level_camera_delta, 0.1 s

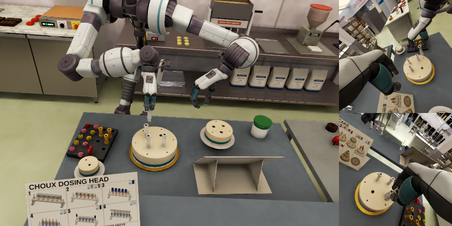R -38 759 1040, 0 100 1, -1 1 -100, 12, tips 22 41 153, 30 72 154, 6 75 155. L 197 647 942, 0 100 0, 91 0 41, 28, tips 21 -34 153, 30 -82 155, 6 -82 155. Base. Camera 1021, 5 61 79, 100 -8 0

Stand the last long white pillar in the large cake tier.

R545512483499500500488t500512497i500494498m501494498 L500500500500500500499t500501500m500500499
